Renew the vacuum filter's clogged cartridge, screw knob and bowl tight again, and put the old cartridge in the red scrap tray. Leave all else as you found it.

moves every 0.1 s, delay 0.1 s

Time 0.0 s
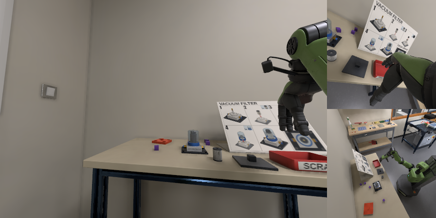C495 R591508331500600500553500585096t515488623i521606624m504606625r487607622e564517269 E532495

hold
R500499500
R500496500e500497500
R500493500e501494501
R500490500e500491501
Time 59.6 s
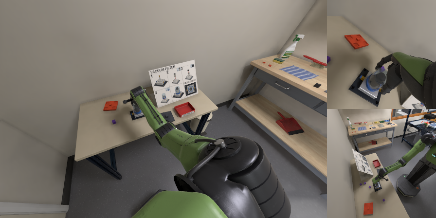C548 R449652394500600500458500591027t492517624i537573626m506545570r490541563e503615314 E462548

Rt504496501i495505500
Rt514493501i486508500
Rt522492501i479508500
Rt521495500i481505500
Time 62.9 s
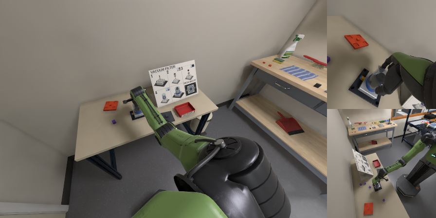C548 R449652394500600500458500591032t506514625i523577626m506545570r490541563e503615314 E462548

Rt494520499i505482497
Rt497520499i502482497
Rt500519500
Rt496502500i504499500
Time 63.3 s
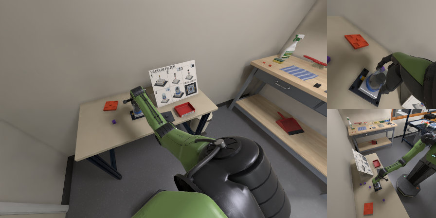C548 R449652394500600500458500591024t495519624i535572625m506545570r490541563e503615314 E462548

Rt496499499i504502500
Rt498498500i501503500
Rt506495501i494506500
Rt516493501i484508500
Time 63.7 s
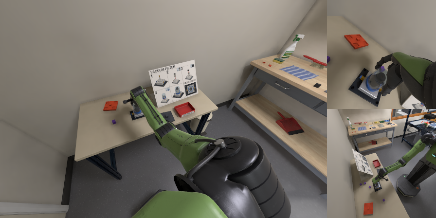C548 R449652394500600500458500591032t492514624i536576626m506545570r490541563e503615314 E462548

Rt523495501i478507500
Rt519497499i482503500
Rt511503499i491496500
Rt504511499i498488499
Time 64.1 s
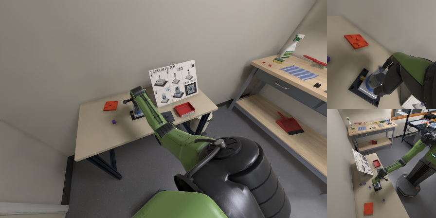C548 R449652394500600500458500591038t517511625i514581626m506545570r490541563e503615314 E462548

Rt501515498i501484498
Rt497514498i502485498
Rt496514498i503486498
Rt494514499i505485498
Rt493515499i507485498
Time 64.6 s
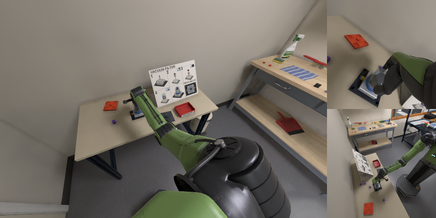C548 R449652394500600500458500591034t515513624i514578626m506545570r490541563e503615314 E462548

Rt493517499i508484497
Rt492518499i507483497
Rt494519499i506483497
Rt496520499i503482497
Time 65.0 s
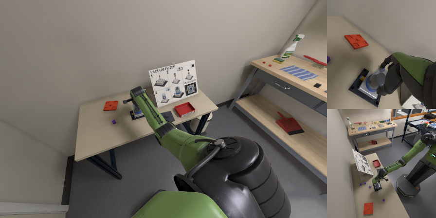C548 R449652394500600500458500591031t502515625i527576626m506545570r490541563e503615314 E462548

Rt498520500i500483498
Rt495503500i504497500
Rt496500500i504501500
Rt497500499i503502499
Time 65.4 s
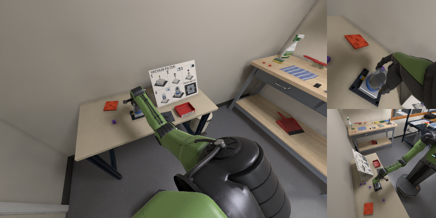C548 R449652394500600500458500591027t493517624i537573626m506545570r490541563e503615314 E462548

Rt503498501i497504500
Rt512495501i487508500
Rt521493501i479508500
Rt523495500i480505500
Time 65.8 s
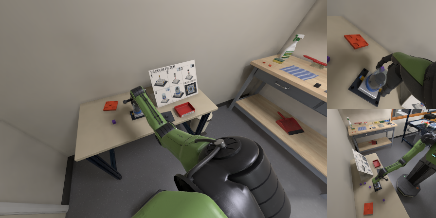C548 R449652394500600500458500591035t499512625i529579626m506545570r490541563e503615314 E462548

Rt514500499i488499500
Rt506509499i496491500
Rt501515499i500485499
Rt497515498i502485498
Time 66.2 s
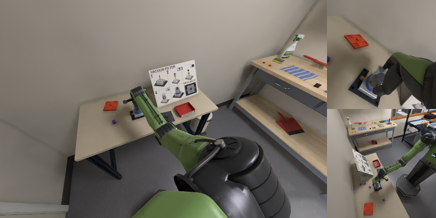C548 R449652394500600500458500591035t517512625i514579626m506545570r490541563e503615314 E462548

Rt496514498
Rt495514498i504485497
Rt494515498i506485497
Rt493516499i508485498
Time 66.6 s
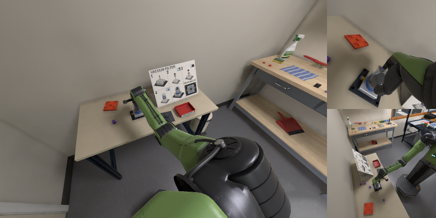C548 R449652394500600500458500591034t512513624i517578625m506545570r490541563e503615314 E462548

Rt492518499i507484498
Rt493519499i506483497
Rt495520499i504482497
Rt497520500i502482497
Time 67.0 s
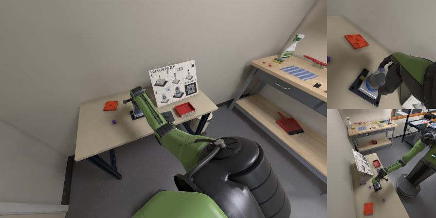C548 R449652394500600500458500591027t499517624i531574625m506545570r490541563e503615314 E462548

Rt495504500i505496500
Rt496501500i504499500
Rt497499499i504501500
Rt500498500i500503500
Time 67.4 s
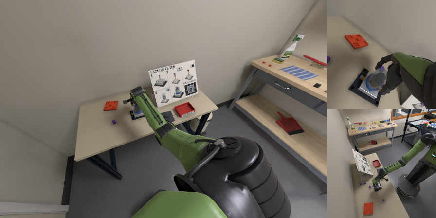C548 R449652394500600500458500591029t492516624i538573626m506545570r490541563e503615314 E462548

Rt508496501i491507500
Rt518494501i482509500
Rt523494500i478506499
Rt517498500i484501500
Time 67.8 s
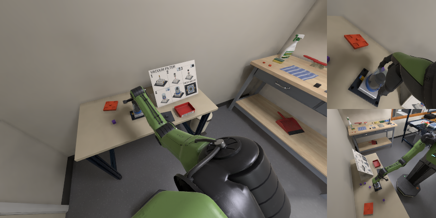C548 R449652394500600500458500591038t509511625i521582626m506545570r490541563e503615314 E462548

Rt509505499i493494500
Rt503513499i499487499
Rt501516498i502484498
Rt497514498
Rt495514498i503486498
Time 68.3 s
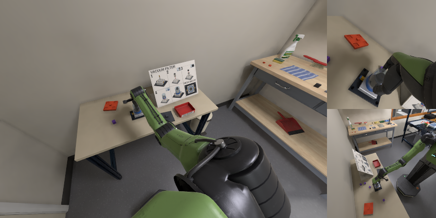C548 R449652394500600500458500591034t517513624i514578625m506545570r490541563e503615314 E462548

Rt493515499i505485498
Rt493515499i507485498
Rt493517499i508484498
Rt493518499i507483497
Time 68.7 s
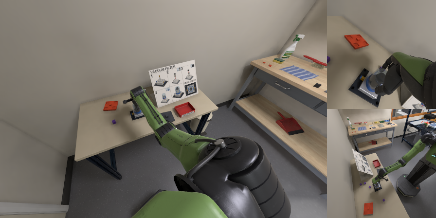C548 R449652394500600500458500591033t509513625i520578626m506545570r490541563e503615314 E462548

Rt494519499i505482497
Rt496520499i503482497
Rt499519500i500483497
Rt496502500i504498500
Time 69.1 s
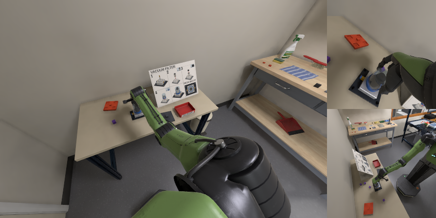C548 R449652394500600500458500591025t496519624i534572626m506545570r490541563e503615314 E462548

Rt497499500i504501500
Rt498498500i502502500
Rt504496501i495505500
Rt514494501i486508500
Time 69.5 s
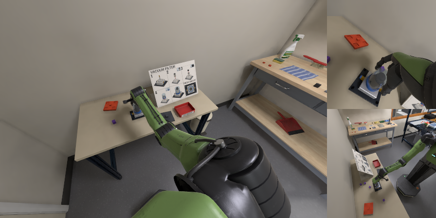C548 R449652394500600500458500591030t491515624i538574626m506545570r490541563e503615314 E462548

Rt522494501i479508500
Rt522496500i481505500
Rt512502499i489498500
Rt505510499i497489499
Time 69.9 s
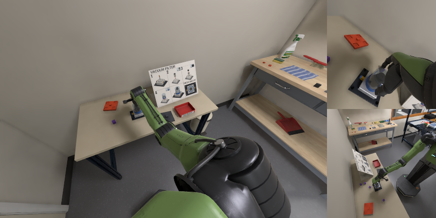C548 R449652394500600500458500591040t515509625i515583626m506545570r490541563e503615314 E462548

Rt501515498i501484498
Rt497515498i502485498
Rt496514498i503486498
Rt494514498i504486498
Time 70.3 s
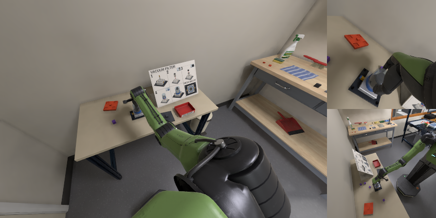C548 R449652394500600500458500591034t516513624i513578625m506545570r490541563e503615314 E462548

Rt493515499i506485498
Rt493516499i508484498
Rt493518499i508484497
Rt493519499i506483497
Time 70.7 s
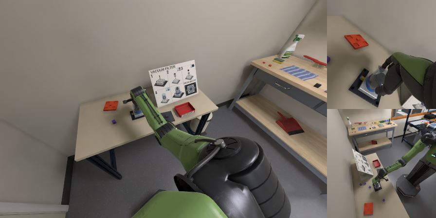C548 R449652394500600500458500591032t507514625i523577626m506545570r490541563e503615314 E462548

Rt495520499i504482497
Ri501483497
Rt495504500i504496500
Rt496500500i504500500
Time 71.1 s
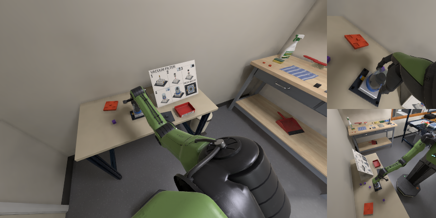C548 R449652394500600500458500591024t495520624i535572625m506545570r490541563e503615314 E462548

Rt496499499i503501500
Rt501498500i498504500
Rt510495501i490508500
Rt520492501i481509500
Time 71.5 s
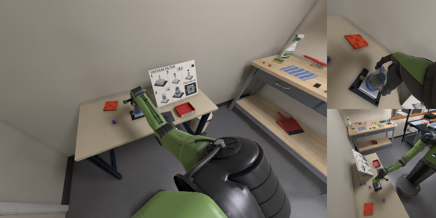C548 R449652394500600500458500591030t492515624i536575626m506545570r490541563e503615314 E462548

Rt523494501i479506500
Rt516499500i486500500
Rt507507499i494492499
Rt502514499i500486499
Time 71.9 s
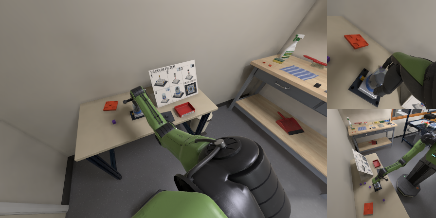C548 R449652394500600500458500591038t517510625i514581626m506545570r490541563e503615314 E462548

Rt500516498i501485498
Rt496514498i502486498
Rt495514498i504486498
Rt493514498i506485498
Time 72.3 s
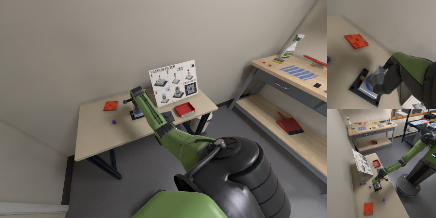C548 R449652394500600500458500591034t515513625i514578625m506545570r490541563e503615314 E462548

Rt492516498i507485497
Rt492517498i507484497
Rt493519499i507483497
Rt495520500i506483498
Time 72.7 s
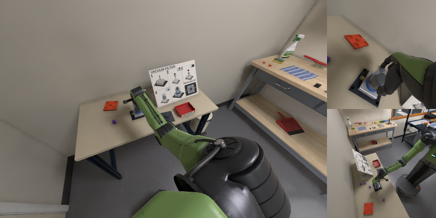C548 R449652394500600500458500591030t501516624i527575625m506545570r490541563e503615314 E462548

Rt498519500i502483497
Rt501518500i499484497
Rt504509501i498489498
Rt501500501i501496500
